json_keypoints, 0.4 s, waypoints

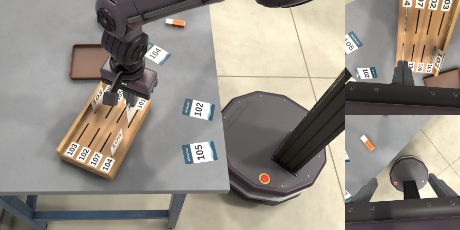R 372 55 210, 0 0 -100, 0 -100 0, 110. L 306 556 127, 1 -3 -100, 96 28 0, 0. Camera 4 845 798, 27 -42 -87, -78 -63 6
{"right": {"points": [371.8, 55.6, 330.1, 371.6, 120.3, 210.0, 371.5, -9.7, 210.2]}, "left": {"points": [305.2, 558.7, 247.3, 315.7, 558.3, 127.4, 296.5, 552.8, 127.4]}}

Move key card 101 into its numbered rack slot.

{"right": {"points": [371.7, 55.5, 330.2, 371.6, 120.3, 210.1, 371.5, -9.7, 210.2]}, "left": {"points": [305.2, 557.9, 237.9, 315.9, 557.6, 118.0, 296.3, 551.9, 118.0]}}
